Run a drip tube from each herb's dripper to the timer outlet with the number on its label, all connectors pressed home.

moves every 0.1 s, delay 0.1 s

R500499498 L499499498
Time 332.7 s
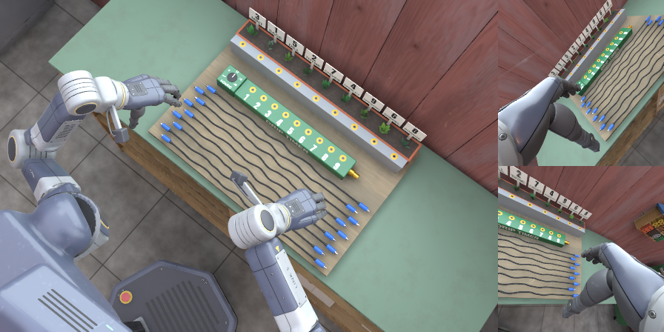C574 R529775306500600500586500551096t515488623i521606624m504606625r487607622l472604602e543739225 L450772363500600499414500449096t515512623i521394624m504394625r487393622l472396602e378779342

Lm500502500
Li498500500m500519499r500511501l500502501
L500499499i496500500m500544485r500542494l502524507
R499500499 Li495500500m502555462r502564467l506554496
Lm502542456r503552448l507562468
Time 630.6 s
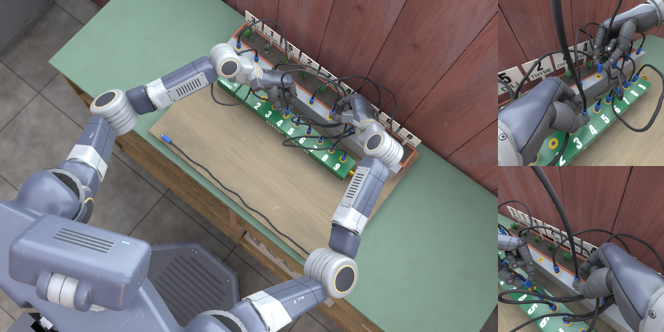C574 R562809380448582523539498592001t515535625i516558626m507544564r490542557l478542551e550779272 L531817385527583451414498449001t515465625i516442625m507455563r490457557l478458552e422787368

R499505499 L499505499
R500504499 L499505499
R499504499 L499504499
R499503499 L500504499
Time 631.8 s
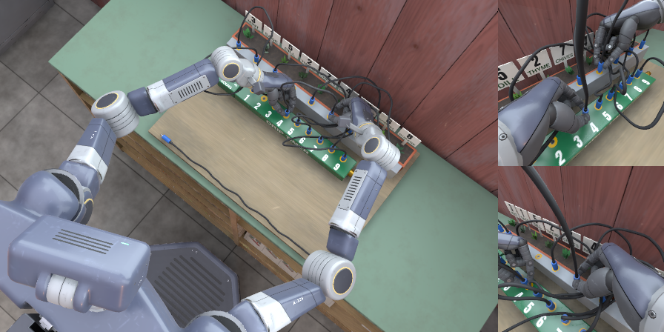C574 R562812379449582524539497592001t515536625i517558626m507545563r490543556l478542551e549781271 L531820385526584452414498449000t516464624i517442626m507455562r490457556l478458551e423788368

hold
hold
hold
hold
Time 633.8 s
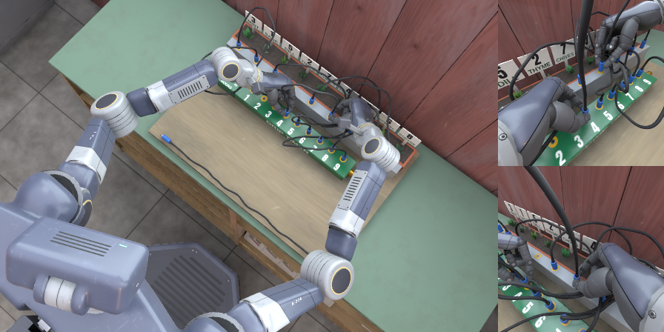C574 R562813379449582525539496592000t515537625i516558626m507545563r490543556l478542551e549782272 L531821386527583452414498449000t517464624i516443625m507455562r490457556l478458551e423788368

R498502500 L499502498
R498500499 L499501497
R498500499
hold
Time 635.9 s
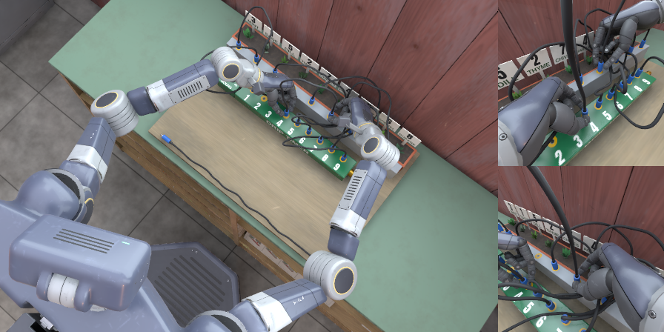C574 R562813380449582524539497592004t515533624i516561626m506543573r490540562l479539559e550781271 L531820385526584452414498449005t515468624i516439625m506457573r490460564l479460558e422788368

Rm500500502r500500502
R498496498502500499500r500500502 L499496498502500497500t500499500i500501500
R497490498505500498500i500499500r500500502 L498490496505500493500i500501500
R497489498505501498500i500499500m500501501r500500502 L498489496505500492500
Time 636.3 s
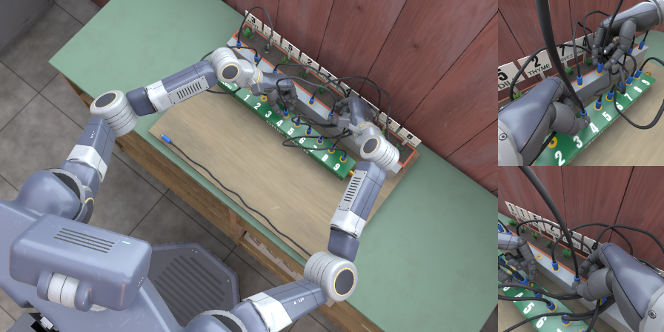C574 R562812380450582526539495592006t515532624i515562626m506543575r490540564l478539559e550781270 L531819385529584454414501449006t515468624i515438625m506456574r490460566l479461559e421788368

R498493498 L499494497
R499498499 L499498499
hold
hold
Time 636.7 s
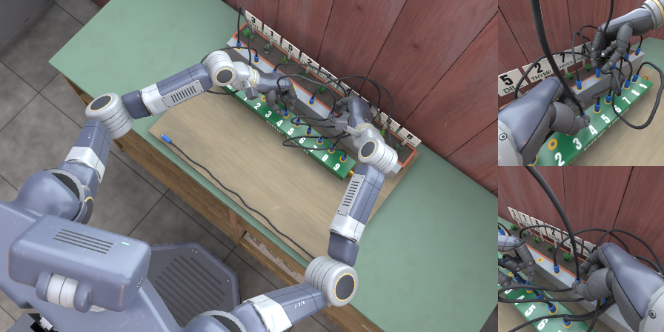C574 R562810379451582529540491591006t515532624i515561626m506544575r490540566l479539559e550783268 L531817384534584457414508449005t515467624i515439625m506456574r490460566l479461559e418790367

Rm501500499
hold
hold
hold
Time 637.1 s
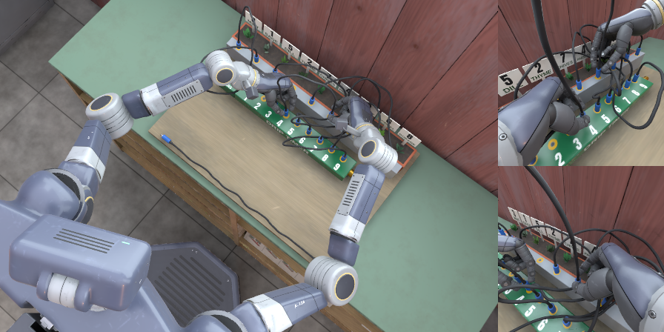C574 R562809380451582529540491591006t515532624i515561626m507544574r490540566l479539559e550783268 L531817384533584457414508449005t515467624i515439625m506456574r490460566l479461559e418790367

hold
hold
L498499500500500499500
R500499500t500504500i500495500m499500500 L497499502t500497500i500504500
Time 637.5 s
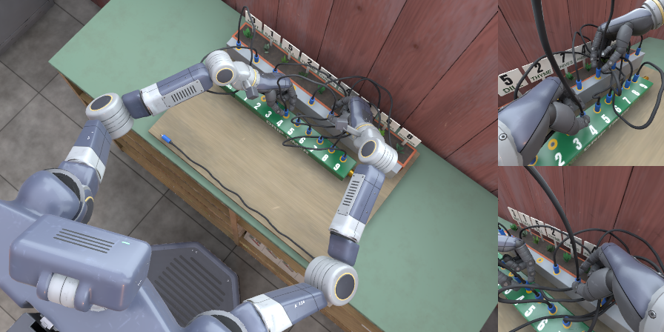C574 R562809380451582529540491591006t515532624i515561626m507544574r490540566l479539559e550783268 L531817384534584457414508449005t515467624i515439625m506456574r490460566l479461559e418790367

Rt500505500i501494500 L497499502t500496500i500505500
Rt500505500i501493500 Lt500496500
Rt500505500i501493499 Lt500496500i501505500
Rt500501499i500496499 Lt500496500i501505500
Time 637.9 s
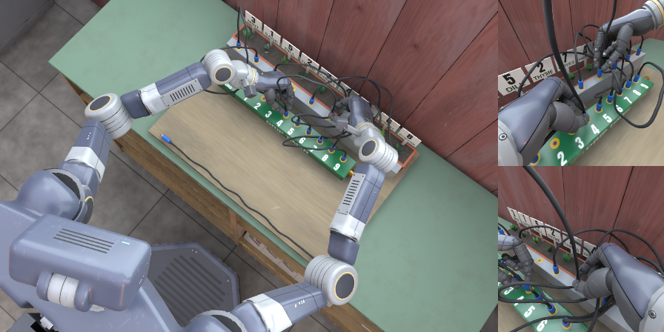C574 R562809380451582529540491591000t515536625i516556626m506544574r490540566l479539559e550783268 L530817385534583457415508449000t515464624i516443626m506456574r490460566l479461559e418791367

Rt500507498i501492497m500500499r500500499 Lt500499500i500502500
Rt501512496i502488496m500500497r500500497l501501498 Lt501493498i501507497m500500499r500500499
Rt501513496i502487495 Lt501488496i502512495m500500497r500500497l500500498
Ri502487496m500500497r500500497l501501497 Lt501486496i502514495l501500497
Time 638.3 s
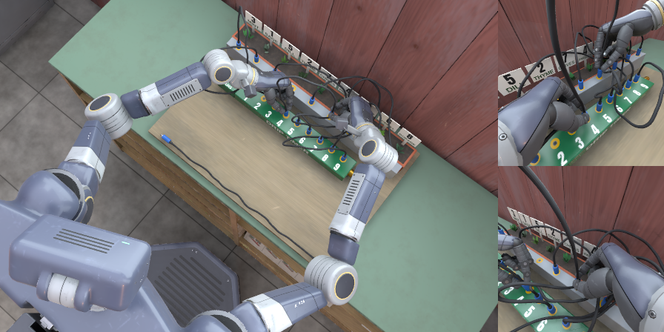C574 R562809380451582529540491591000t515536625i516554626m506544572r490540564l479539558e550783268 L530817385534583457414508449000t515463625i516445626m506456574r490460565l479461559e418791367

R499500499m500500497r500500497 L501500500m500500497r500500497
R499501500m500500497l500500498 L501501500m500500497r500500497l501499497
R500504499m500500497r500500497l500500498 L500504499m500500497
R500506498 L500507498m500500497r500500497l500500498
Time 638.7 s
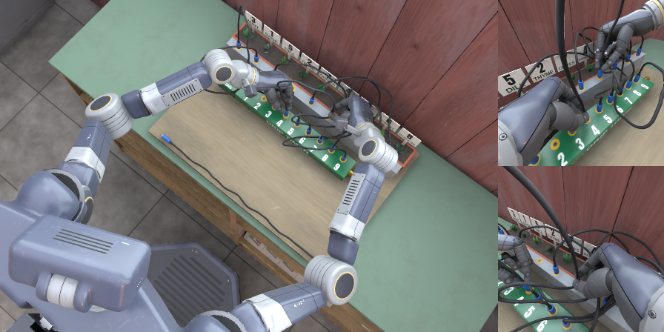C574 R562809380451582529540491591000t515536625i516553626m506544569r490540561l479540555e550783269 L530817386534583457414509449000t515462625i516445626m506456570r491460561l479460555e418790367

R500508498t501514496i502487495m500500497r500501497l500501498 L500509497m500500497r500500497l500500498
R500509498m500500497r500501497l500501498 L500510497
R500509499l500501498 Lm500500497r499499498l500499498
Rm500500497r500501498l500501498
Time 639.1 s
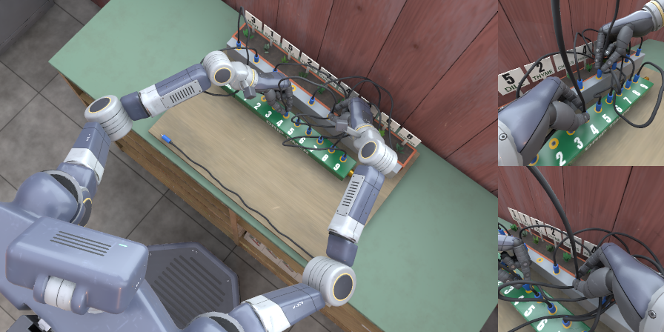C574 R562810379451582530540490591000t515536625i516553626m506544565r490541558l479541553e550783268 L530817385535583457415510449000t516462625i516445626m506456566r491460558l479460553e418791367

Lm500500497
Lm500499498r500499499l500499499
Rm500501499r499502499
L500509499
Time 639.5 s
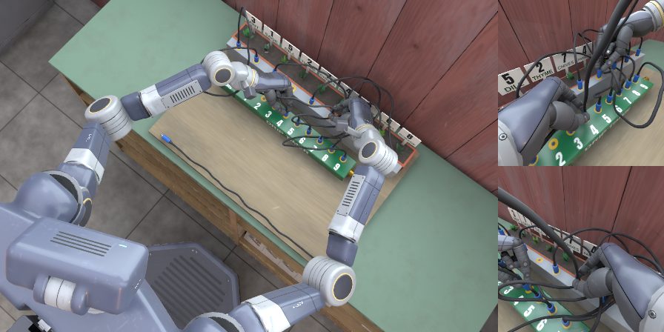C574 R562810379451582530540490591000t515536625i516553626m506544563r490542556l478542551e550783269 L530817385535583457415509449000t516462625i516445626m506455563r490459557l478459552e418791367

Lr500499499
hold
hold
hold
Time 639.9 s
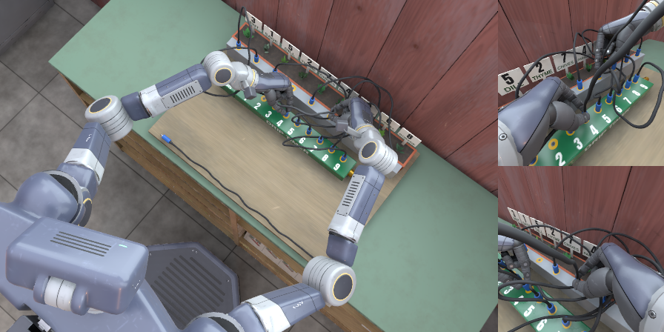C574 R562810379451582530540491591000t515536625i516553626m506545563r490543556l478542551e550783269 L531817385535583457415509449000t516462625i516445626m506455563r490458556l478458551e418791367

R500510500 L500510499
R500513500 L500513499
R500516500 L499516500
R501519500 L499519501
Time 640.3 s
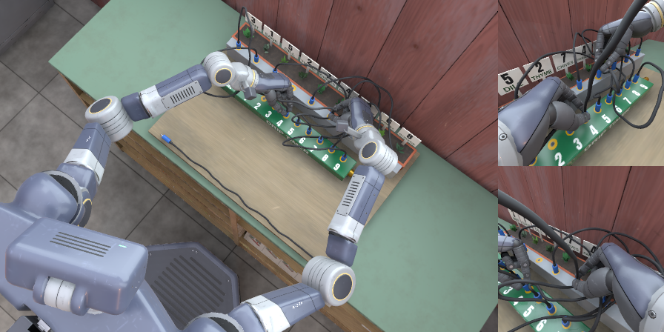C574 R562810379451582530540490591000t516536625i516553626m506545563r490543556l478542551e550783269 L531818385536583457415510449000t517462625i516445626m506455563r490458556l478458551e418791366

R501522500 L499522501t498492497i501509497
R501525500 L500525501m500501502r500500502l500500501
R501525500 L500526501
Rt498511497i502488496 L499523500m500501503r500500502l501501502
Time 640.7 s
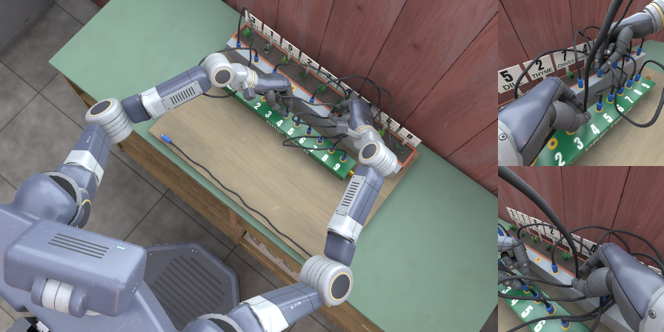C574 R562812380451581531540489591000t518537625i516554626m506545563r490543556l478542551e549784269 L531819385537582457415511449000t519462624i516445626m506455564r490458557l478458552e419793366

hold
R502524499t498512496i503486495m500500501r500500501
hold
hold
